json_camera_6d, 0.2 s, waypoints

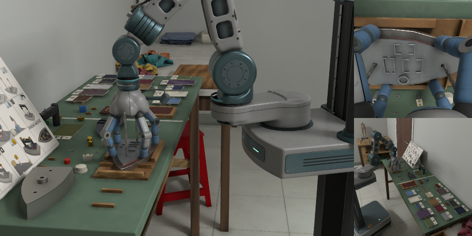R -124 75 1258, 1 95 31, -79 20 -58, 115, tips 0 -78 158, 57 0 157, 0 56 157, -73 0 158. Base. Camera 493, -2 -95 -31
{"arm": {"position": [-0.124, 0.075, 1.258], "rotation": [0.611, 0.234, -0.756, -0.792, 0.197, -0.579], "gripper": 0.115, "thumb": [0.000, -0.078, 0.158], "index": [0.057, 0.000, 0.157], "middle": [0.000, 0.056, 0.157], "ring": [-0.073, 0.000, 0.158]}, "base": [0.000, 0.000, 0.000]}

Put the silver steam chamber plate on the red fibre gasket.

{"arm": {"position": [-0.124, 0.075, 1.258], "rotation": [0.610, 0.235, -0.756, -0.792, 0.202, -0.576], "gripper": 0.147, "thumb": [0.000, -0.085, 0.157], "index": [0.080, 0.000, 0.157], "middle": [0.000, 0.080, 0.157], "ring": [-0.082, 0.000, 0.158]}, "base": [0.000, 0.000, 0.000]}
